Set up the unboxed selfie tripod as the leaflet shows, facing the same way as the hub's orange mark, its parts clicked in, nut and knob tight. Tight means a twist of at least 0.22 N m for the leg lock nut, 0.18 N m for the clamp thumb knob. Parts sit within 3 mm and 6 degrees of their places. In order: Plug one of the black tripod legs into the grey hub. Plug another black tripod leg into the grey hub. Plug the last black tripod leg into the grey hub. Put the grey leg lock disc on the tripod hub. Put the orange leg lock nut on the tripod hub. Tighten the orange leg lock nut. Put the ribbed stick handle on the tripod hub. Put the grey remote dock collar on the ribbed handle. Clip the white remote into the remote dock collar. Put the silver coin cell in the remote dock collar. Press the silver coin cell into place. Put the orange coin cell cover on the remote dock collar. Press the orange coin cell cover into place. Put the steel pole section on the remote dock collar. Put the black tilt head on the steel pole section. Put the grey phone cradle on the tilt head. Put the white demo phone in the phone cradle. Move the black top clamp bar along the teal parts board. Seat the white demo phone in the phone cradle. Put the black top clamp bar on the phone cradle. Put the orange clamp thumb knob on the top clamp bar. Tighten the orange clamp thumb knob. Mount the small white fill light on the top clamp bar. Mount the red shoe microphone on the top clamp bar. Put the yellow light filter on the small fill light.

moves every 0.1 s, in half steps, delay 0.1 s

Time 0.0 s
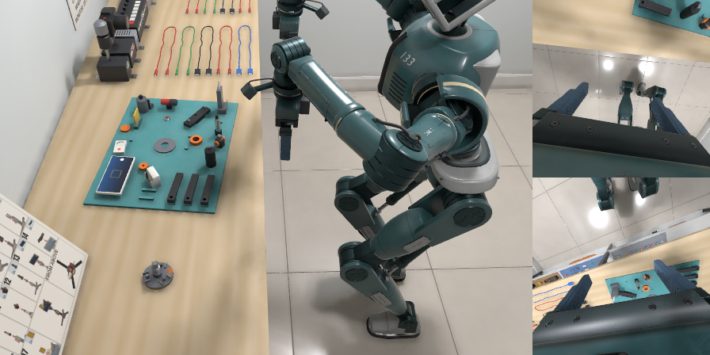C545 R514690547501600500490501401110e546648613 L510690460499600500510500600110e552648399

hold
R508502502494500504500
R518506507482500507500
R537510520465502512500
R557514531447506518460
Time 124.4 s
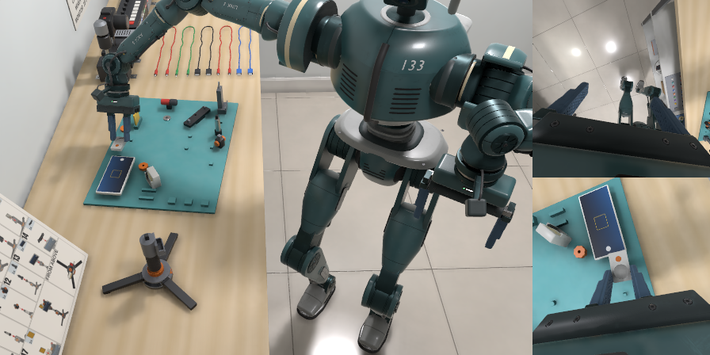C545 R392745522495589454403506522031e453649555 L576668379500600499415501553110e650626389

R533480435491570482500
R533480435489568481500
R533480435487568481500
R533478435485568481500
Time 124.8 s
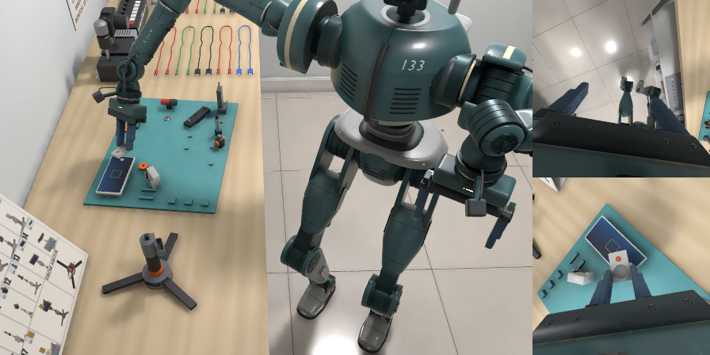C545 R399740508483587454427520565031e455638555 L576668379500600499415501553110e650626389

R533478435483568481500
R531480437481568483500
R531480437479566483500
R531480437477564483500
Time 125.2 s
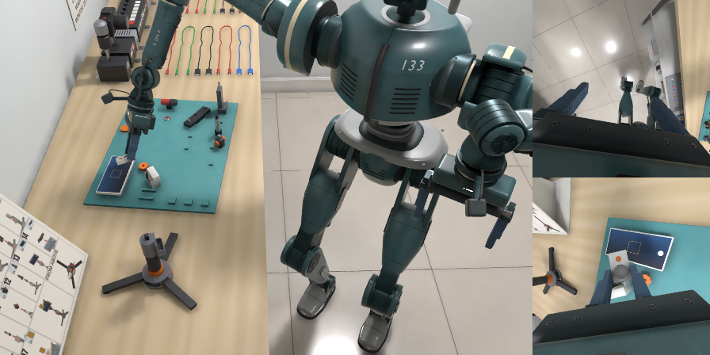C545 R407735493470584456476538589031e454627547 L576668379500600499415501553110e650626389

R531478435475566483500
R533480437473564485500
R533480437471564485500
R531480437471562485500
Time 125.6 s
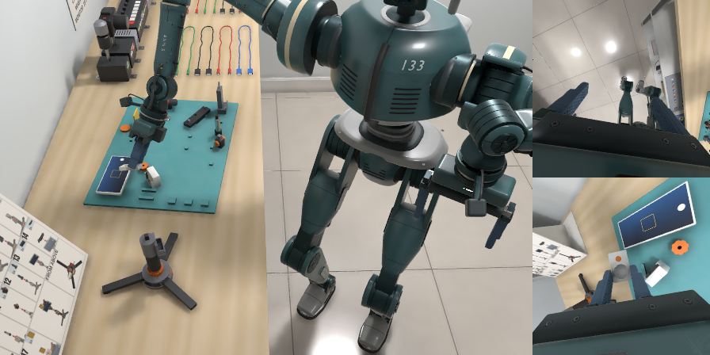C545 R413732481460581457519553583031e453626543 L576668379500600499415501553110e650626389

R531480437469562487500
R533480437467560486500
R529480443466552488500
R524484451470546491500
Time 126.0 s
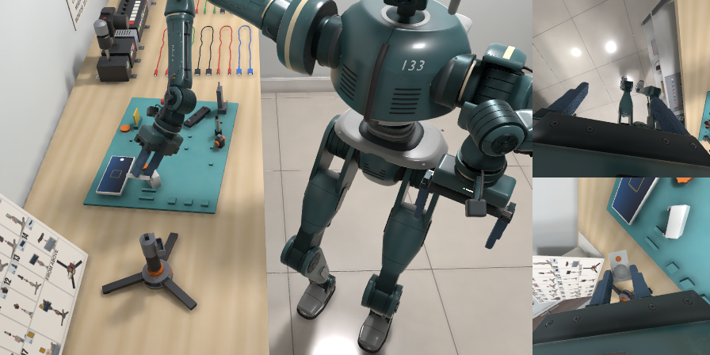C545 R420727467450576460557564551031e450637547 L576668379500600499415500553110e650626389

R522484453470546493500
R524482449466550490500e528698503
R529480441460554490500e534690463
R535480434456554490500e535664432
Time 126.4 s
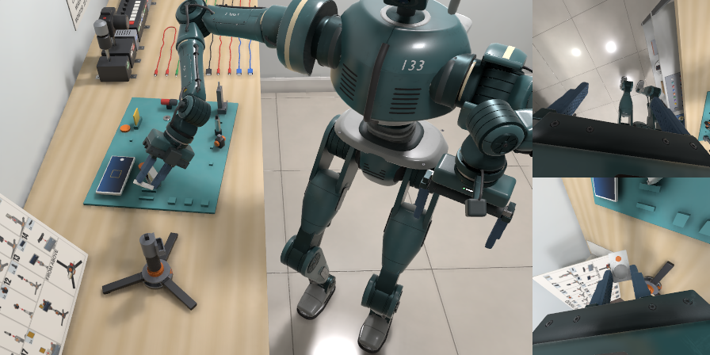C545 R425724457441571462574567512031e453671551 L576668379500600499415500553110e650626389

R537480434456554490500e536636414
R535480436454554490500
R535480436452554490500
R535480438450552492500
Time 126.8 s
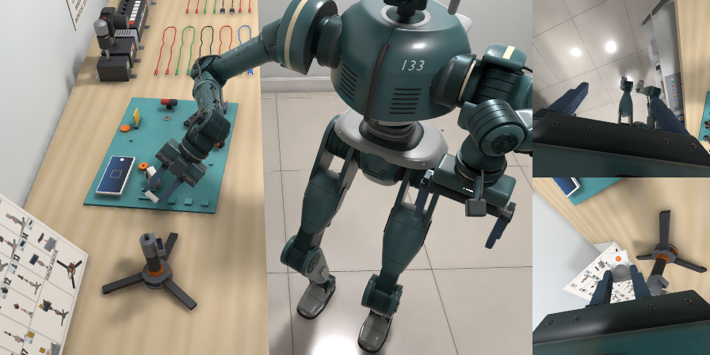C545 R433719443432565465573556461031e461701534 L576668379500600499415501553110e650626389

R535478438448548494500
R533478437448548494500
R531480439450546494500
R525488443454540496500
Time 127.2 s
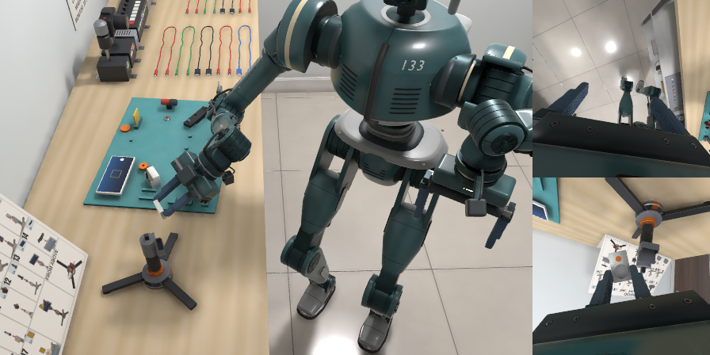C545 R440714429424557470553528420031e472716513 L576668379500600499415501553110e650626389

R514498453462530498500
R499512468474518499500
R489522479486510499500
R486522489494504500500
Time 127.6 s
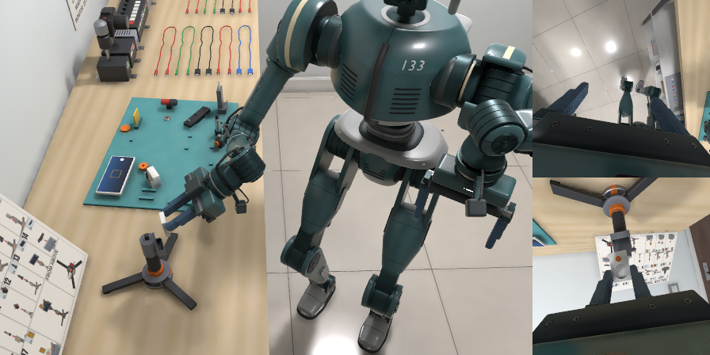C545 R443714419418551473532502405031e482721500 L576668379500600499415501553110e650626389

R490514496
R494508500
hold
hold
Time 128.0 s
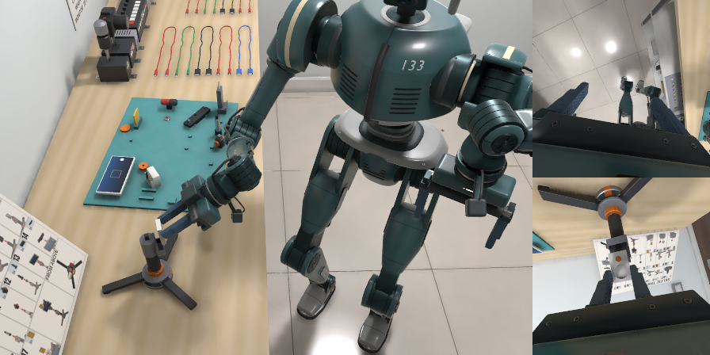C545 R441717418418550473531500405031e482721501 L576668379500600499415500553110e650626389

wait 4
R498500498
R496502496
R492504494500498500500
R492504492498496500500
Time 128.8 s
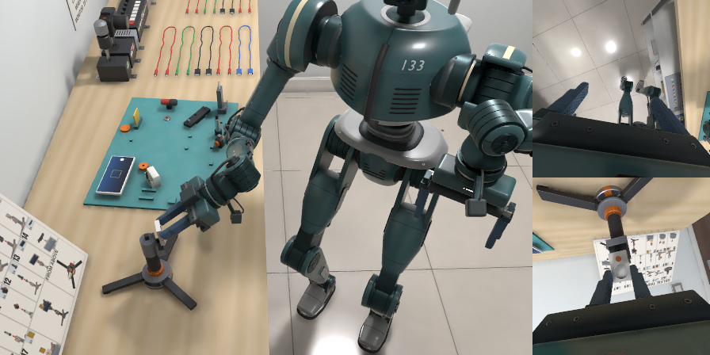C545 R440718417418551473531500405031e482721500 L576668379500600499415500553110e650626389

R492504492498494500500
R494506496
R496508500
R496510504e494498508
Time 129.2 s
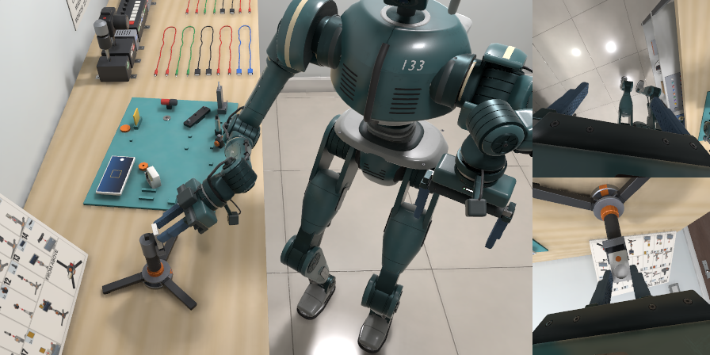C545 R439719416419550470534499406031e482721501 L576668379500600499415500553110e650626389

R496510504
R496510502
R496512500
R498514498
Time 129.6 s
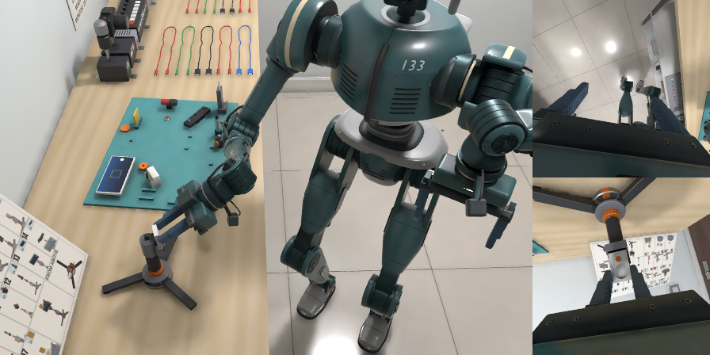C545 R439721416419550470535499406031e481721503 L576668379500600499415500553110e650626389

R498514498
R498500500
hold
R498500500500500498500
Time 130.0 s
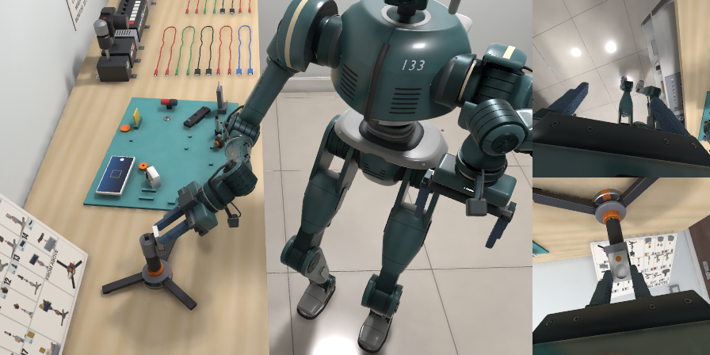C545 R439721416419550470534499406031e481721503 L576668379500600499415500553110e650626389

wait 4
R496500498
R496498498
hold
R494500500
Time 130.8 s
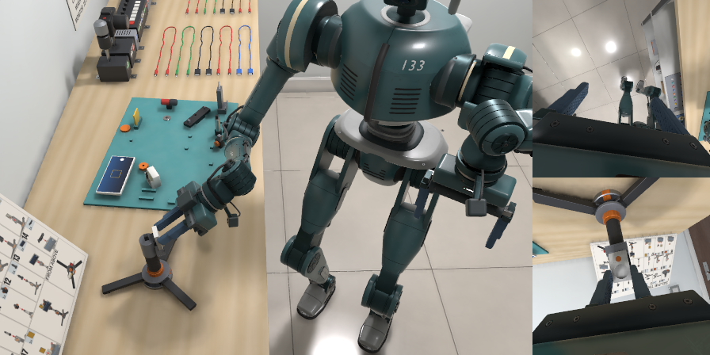C545 R439721416419551470535499406031e481721502 L576668379500600499415500553110e650626389

R494504500
R496508500500500502500
R498512500
R498516500
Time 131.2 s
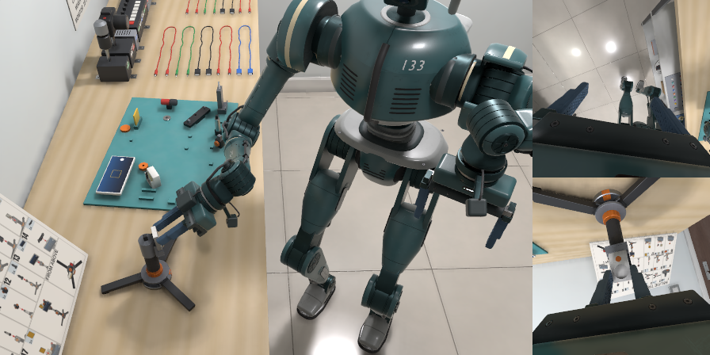C545 R438721416419550469535499406031e481721503 L576668379500600499415500553110e650626389

R498502500500500500500
hold
hold
R500498500500500500500
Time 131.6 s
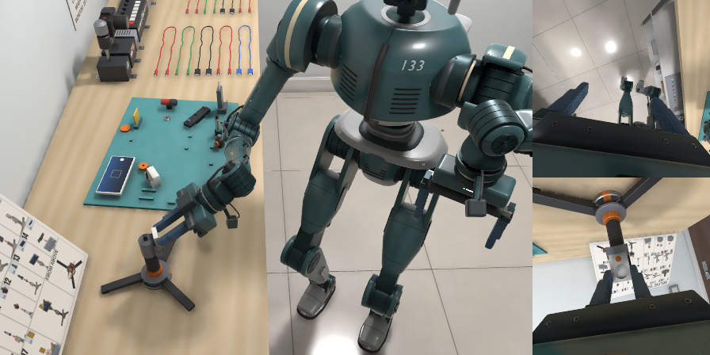C545 R438722416419550469535499406031e481721503 L576668379500600499415500553110e650626389

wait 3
R498496500
R498496500500502498500
R498496500
R498498500502500498500
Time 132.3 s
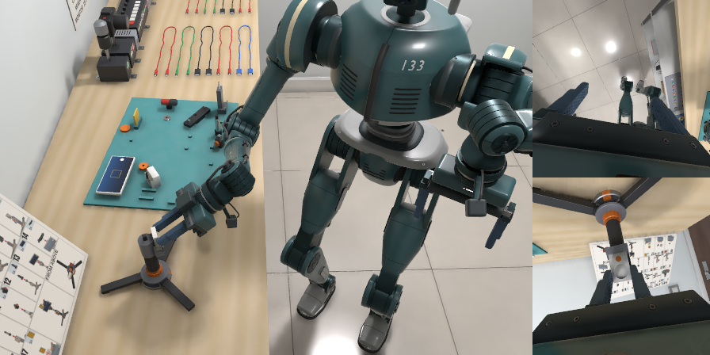C545 R438721416419550470535499406031e481721503 L576668379500600499415500553110e650626389

R498502500
R498508500
R498512500
R498516500
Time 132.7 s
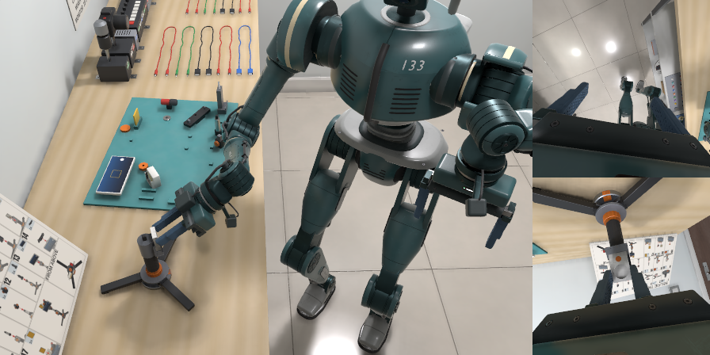C545 R438721416419551470535499406031e481721503 L576668379500600499415500553110e650626389

R498518500
R498500500500500500500
hold
R498496500
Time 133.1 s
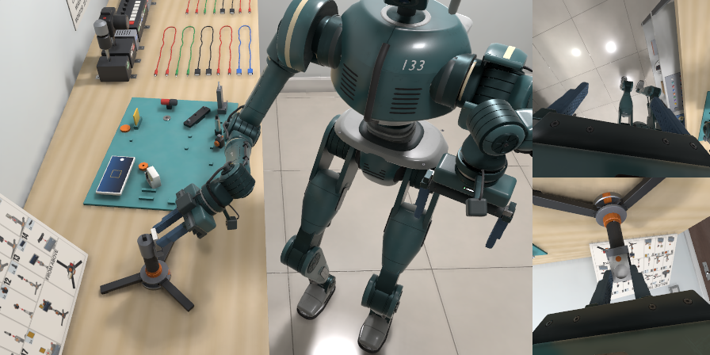C545 R438723416419550469535499406031e482721503 L576668379500600499415500553110e650626389

hold
hold
hold
R500494500502502498500
R500488500
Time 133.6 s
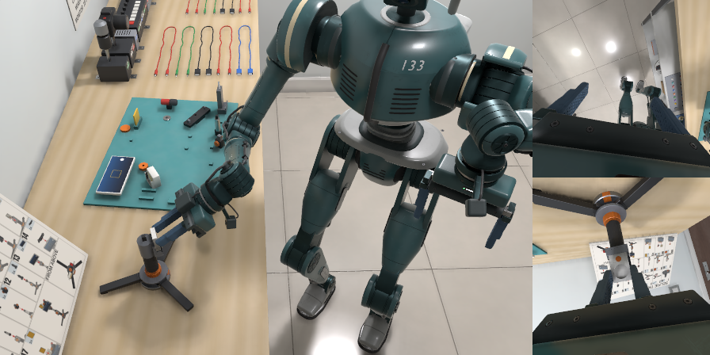C545 R438722416419550469535499406031e482721503 L576668379500600499415500553110e650626389

R504480502
R508478504
R510482504
R510488504
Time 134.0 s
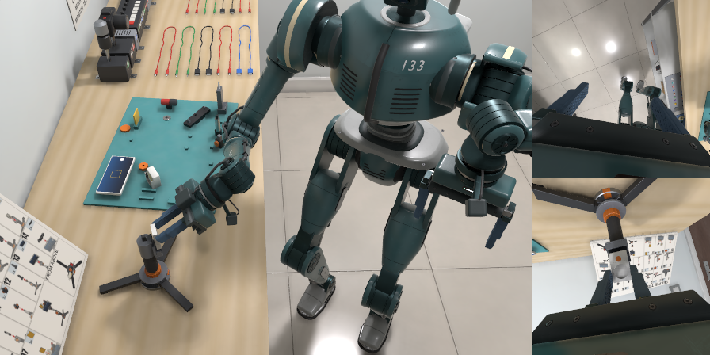C545 R438718416419551470534500406031e481721501 L576668379500600499415500553110e650626389

R508494502
hold
hold
hold
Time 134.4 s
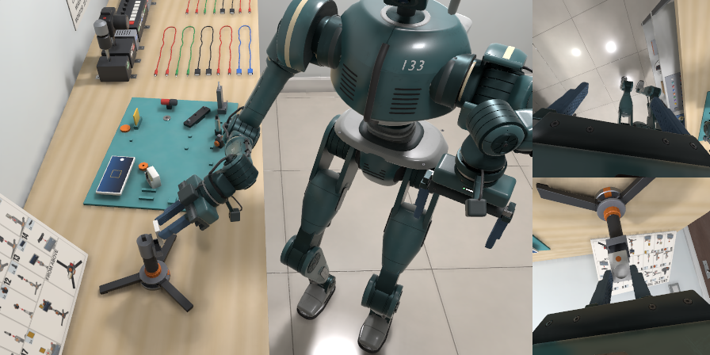C545 R440717417419551471534500406031e482721501 L576668379500600499415500553110e650626389

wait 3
R498502498
R494504498500500498500
R492504496
R492504494500502498500
R492504494
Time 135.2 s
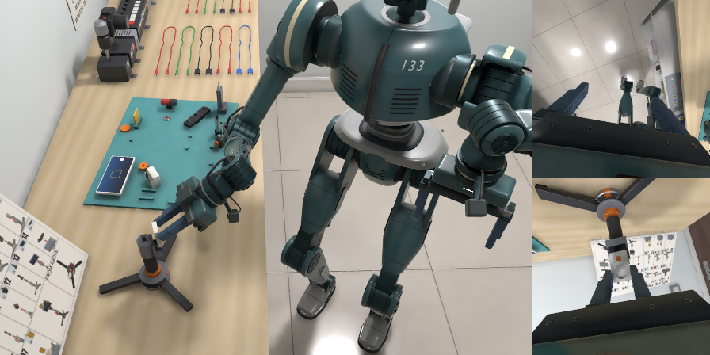C545 R439718416420552471534499406031e481721501 L576668379500600499415500553110e650626389

R490504496
R492506496
R496508500
R496510502
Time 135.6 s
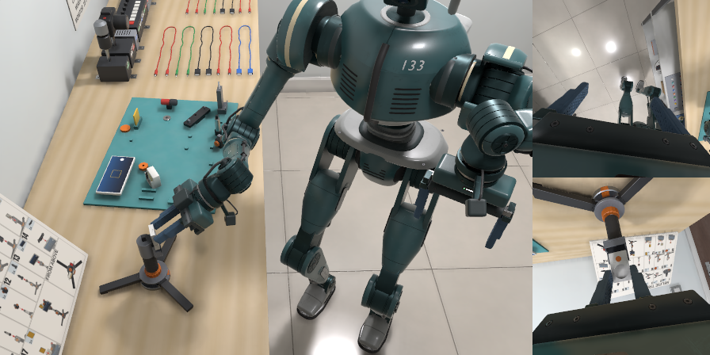C545 R437718415420552471533499406031e481720500 L576668379500600499415500553110e650626389

R494514502
R494512502
R496514502
R496514500
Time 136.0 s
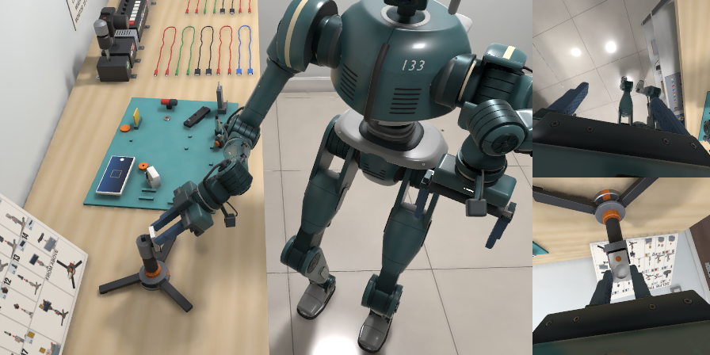C545 R437720415420552471533499406031e482721501 L576668379500600499415500553110e650626389

R496514500
R498500500500500500500
R498500500
hold
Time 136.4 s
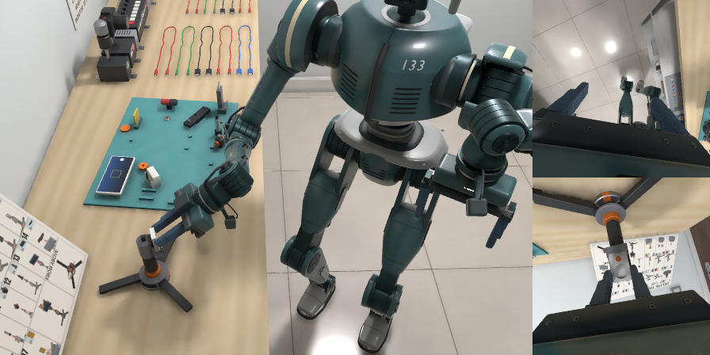C545 R437721415420552471534499406031e482721501 L576668379500600499415500553110e650626389

hold
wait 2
R498500500502502498500
R498498500
hold
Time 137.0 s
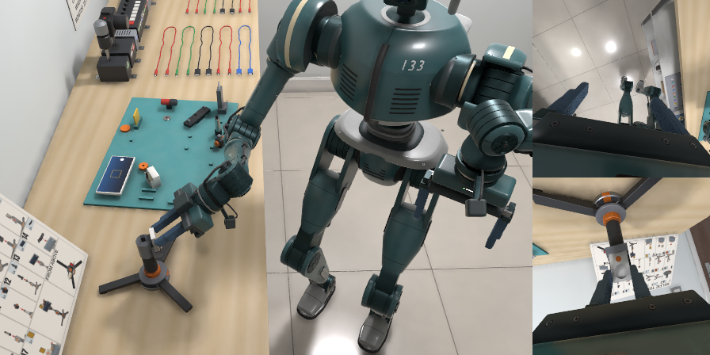C545 R437721415420552471533499406031e482721501 L576668379500600499415500553110e650626389

R496498500
R496500500502502500500
R496504500
R498508500
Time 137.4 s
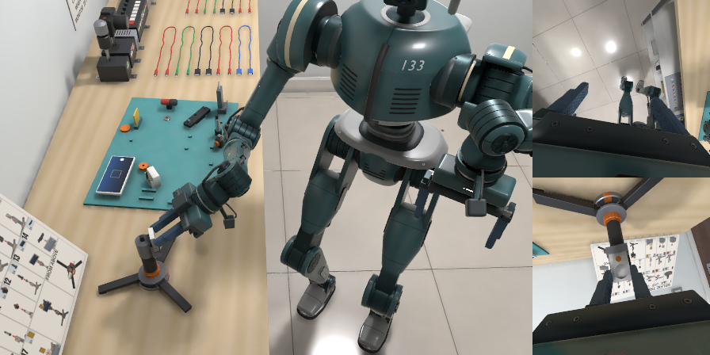C545 R437721415420553472533500406031e482721500 L576668379500600499415500553110e650626389

R498510502
R498514502
R498516502
R500502500500500500500
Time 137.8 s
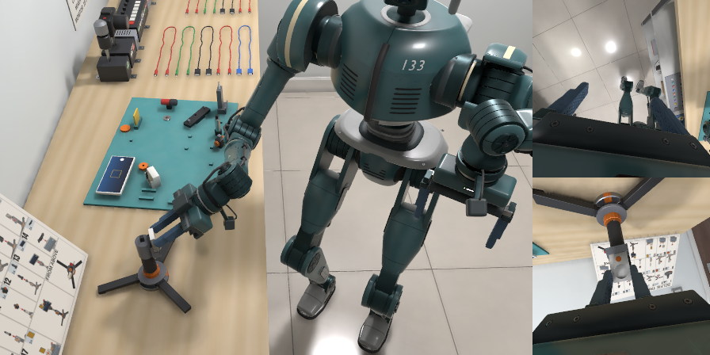C545 R437722415419552472533500405031e482721501 L576668379500600499415500553110e650626389

R498498500500500498500
hold
hold
hold
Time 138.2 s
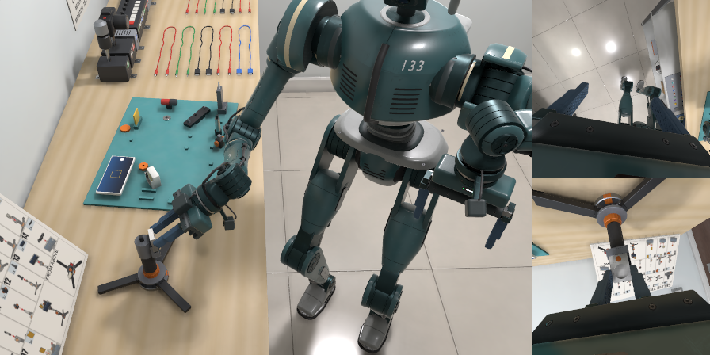C545 R436722415420553472533499406031e482721501 L576668379500600499415500553110e650626389

hold
R500498500502502498500
R500494500
R500488500
R504480502
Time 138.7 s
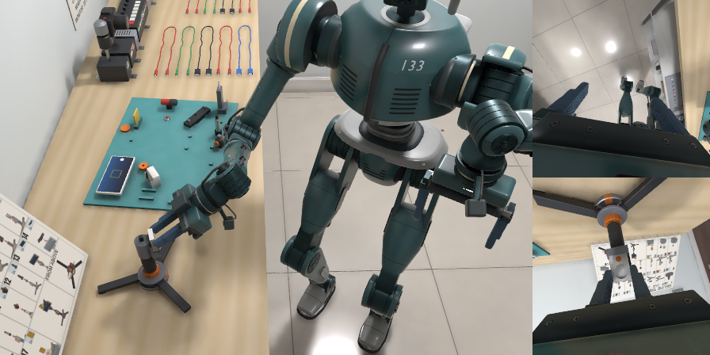C545 R436722415420553473532500405031e482721500 L576668379500600499415500553110e650626389

R508476504
R510484504
R508490502
R506496500
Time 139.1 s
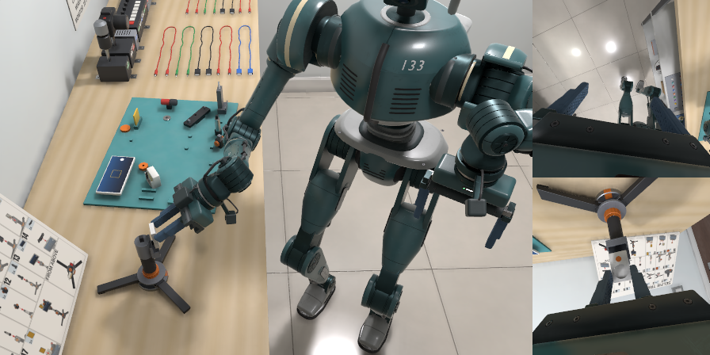C545 R438717416420553473532500405031e482720499 L576668379500600499415500553110e650626389

R504498500
hold
R500500500
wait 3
R498502500
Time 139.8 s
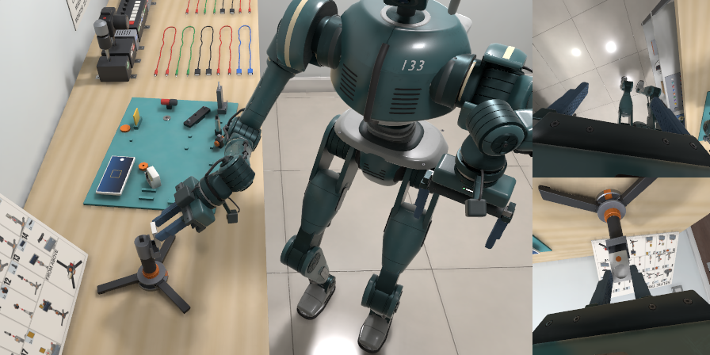C545 R438717416420553473532500405031e482720498 L576668379500600499415500553110e650626389

R494504498
R492504496
R490504496
R490504496
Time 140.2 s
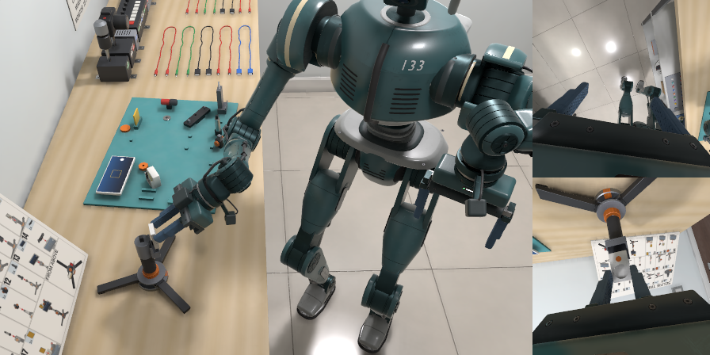C545 R437718415420553473532500405031e482720498 L576668379500600499415500553110e650626389

R490506496500502500500
R494506496
R494508500
R494512502
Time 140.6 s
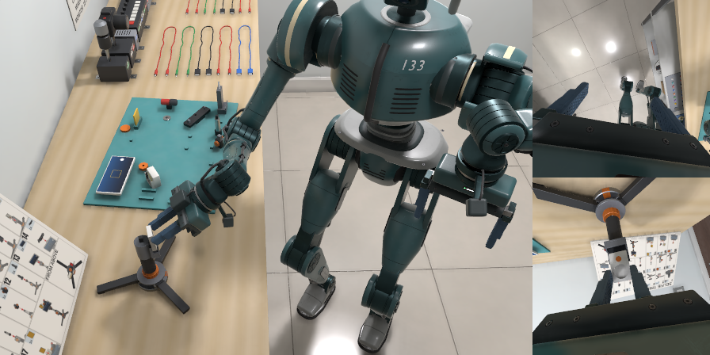C545 R436719415420554474531500405031e482720497 L576668379500600499415500553110e650626389

R498500500
R498500498
hold
hold
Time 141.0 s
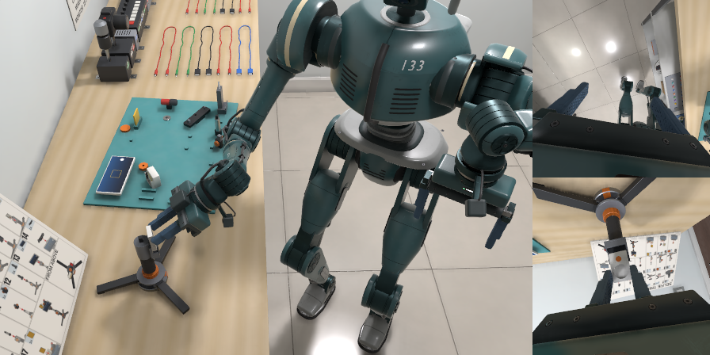C545 R436719415420554474531500405031e482720497 L576668379500600499415500553110e650626389

hold
hold
R496502500
R498502500
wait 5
R500500500
hold
R502500500
hold
hold
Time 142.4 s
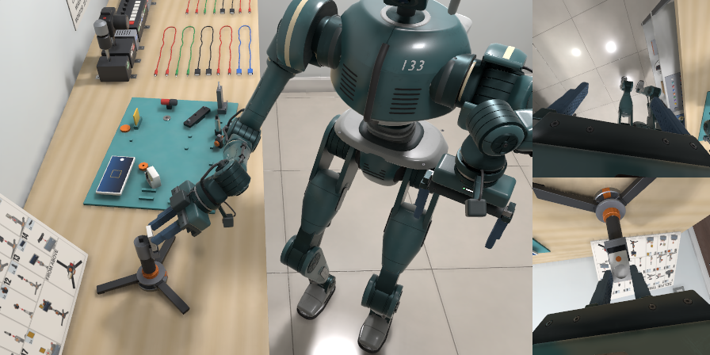C545 R436718415420553474531500405031e482720497 L576668379500600499415500553110e650626389

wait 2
R500502500
hold
R500504500498502502500
R500504500498502504500
